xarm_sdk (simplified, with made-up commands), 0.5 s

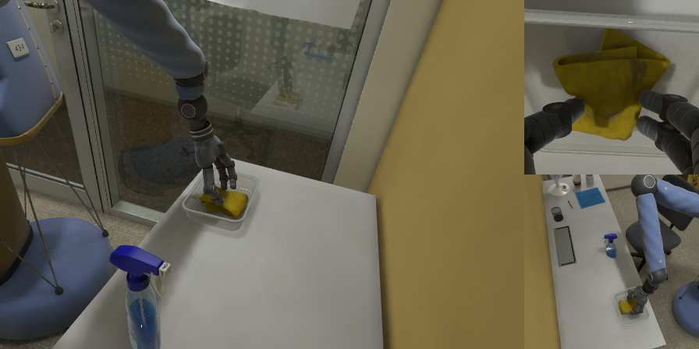R 716 -332 51, 35 -14 -93, 39 92 0, 57, tips 0 -41 176, 15 39 178, -15 39 178. Camera 618 -1084 627, 22 80 -55, 98 -18 13
arm.set_servo_cartesian([716.3, -332.5, 51.0, 179.7, 22.2, 157.0])
arm.set_gripper_position(317)
arm.move_thumb(0.0, -40.7, 176.5)
arm.move_index(15.2, 38.5, 177.8)
arm.move_middle(-15.2, 38.7, 177.5)

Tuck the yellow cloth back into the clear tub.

arm.set_servo_cartesian([715.7, -332.6, 57.7, 179.7, 22.2, 157.0])
arm.set_gripper_position(217)
arm.move_thumb(0.0, -30.5, 175.6)
arm.move_index(15.2, 30.7, 176.8)
arm.move_middle(-15.2, 30.1, 176.9)
